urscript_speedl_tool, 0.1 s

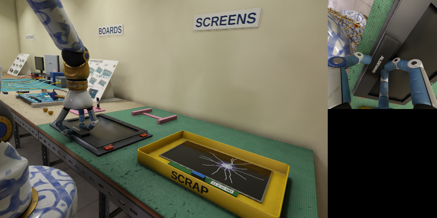R -265 240 576, 0 100 7, 65 -5 76, 20, tips 0 -32 133, 7 9 128, -6 9 128. Base. Camera 247, 2 23 97, 100 -8 0

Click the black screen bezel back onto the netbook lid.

speedl(in_tool([-0.002, -0.001, 0.045, 0.00, 0.00, 0.00]), a=5)
rq_move(246)
set_thumb([0.000, 0.000, 0.000])
set_index([0.000, 0.000, 0.000])
set_middle([0.000, 0.000, 0.000])
set_base([0.000, 0.000, 0.00])
